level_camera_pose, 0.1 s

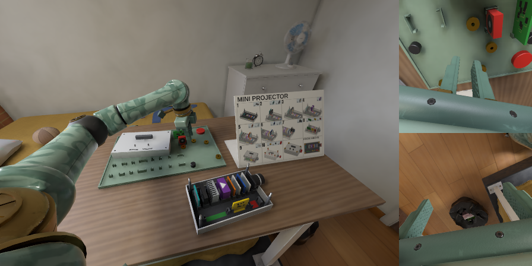R 527 302 -110, 0 100 0, -100 0 3, 110. L -44 382 519, 16 98 11, 16 -14 98, 20. Base. Head 36 35. Camera 1283, 0 58 82, 100 0 0
R632575223500600500400500503110 L489595380516598511516486598020 B500500500 E500500

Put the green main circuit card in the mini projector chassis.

L482596392520598508497492600020
